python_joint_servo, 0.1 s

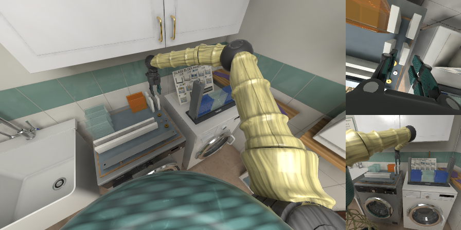R joints 105 15 63 75 -69 -72 31, 876 18 1039, 0 0 -100, 37 -93 0, 40. Torso joints 747. Base. Head -8 48. Camera 128 -11 1593, 66 -9 -75, -14 -99 0
arm.servo_j([1.826, 0.266, 1.091, 1.302, -1.208, -1.253, 0.541])
arm.gripper.move(0.040)
torso.move(0.747)
base.move(0.000, 0.000, 0.000)
head.move(-0.141, 0.841)

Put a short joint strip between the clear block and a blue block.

arm.servo_j([1.814, 0.269, 1.094, 1.303, -1.220, -1.248, 0.543])
head.move(-0.141, 0.840)
